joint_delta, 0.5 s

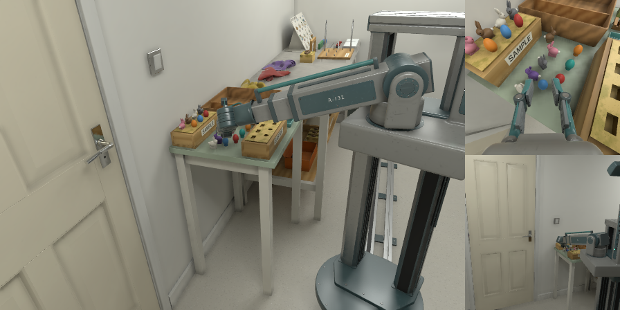R joints 64 74 47 43 -58 -63 -89, 157 -615 88, -55 -61 -58, -74 67 0, 34. Torso joints 697. Base. Camera 1067 265 680, -64 -59 -49, -65 76 -7

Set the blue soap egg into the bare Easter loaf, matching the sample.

R518468508508484531521500 B500500500
